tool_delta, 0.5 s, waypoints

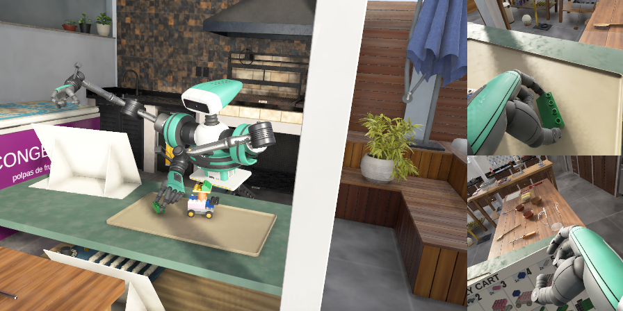R -703 229 1556, 57 57 -59, -72 1 -69, 22, tips 16 21 106, 17 73 107, 6 44 74, -10 40 66, -22 39 59. L -240 532 1245, -46 86 -22, -43 0 90, 38, tips 15 -11 124, 15 -83 125, 6 -45 63, -10 -43 56, -22 -41 51. Base. Camera 568, 2 25 97, 100 -7 0

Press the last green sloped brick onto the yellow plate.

R500500500499500501501t500500500m500500500r500500500l500500499 L493503508503499495485t501476497i502523497m500501501r500500500l501501501 B500500500
